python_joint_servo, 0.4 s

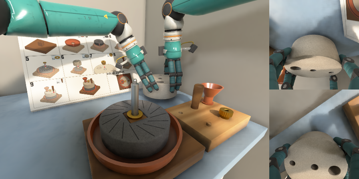R joints 106 27 -79 49 85 -84 -143, 648 -66 865, 9 -8 -99, -99 -14 -8, 104, tips 0 -62 147, 12 51 148, -12 67 147. L joints 89 35 -56 60 -88 70 45, 638 12 861, 7 -51 -86, 99 14 0, 110, tips 0 64 146, 12 -57 147, -12 -68 147. Torso joints 431. Base. Head 8 22. Camera 196 13 1004, 92 13 -37, 14 -99 0
right.servo_j([1.843, 0.474, -1.371, 0.858, 1.486, -1.464, -2.492])
right.gripper.move(0.104)
right.move_thumb(0.000, -0.062, 0.147)
right.move_index(0.012, 0.051, 0.148)
right.move_middle(-0.012, 0.067, 0.147)
left.servo_j([1.559, 0.603, -0.973, 1.045, -1.527, 1.216, 0.786])
left.gripper.move(0.110)
left.move_thumb(0.000, 0.064, 0.146)
left.move_index(0.012, -0.057, 0.147)
left.move_middle(-0.012, -0.068, 0.147)
torso.move(0.431)
base.move(0.000, 0.000, 0.000)
head.move(0.138, 0.383)

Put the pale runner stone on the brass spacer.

right.servo_j([1.892, 0.553, -1.372, 1.070, 1.532, -1.508, -2.276])
right.gripper.move(0.090)
right.move_thumb(0.000, -0.033, 0.149)
right.move_index(0.012, 0.030, 0.147)
right.move_middle(-0.012, 0.042, 0.151)
left.servo_j([1.581, 0.656, -0.951, 1.160, -1.481, 1.281, 0.796])
left.gripper.move(0.095)
left.move_thumb(0.000, 0.031, 0.147)
left.move_index(0.012, -0.030, 0.147)
left.move_middle(-0.012, -0.040, 0.150)
torso.move(0.433)
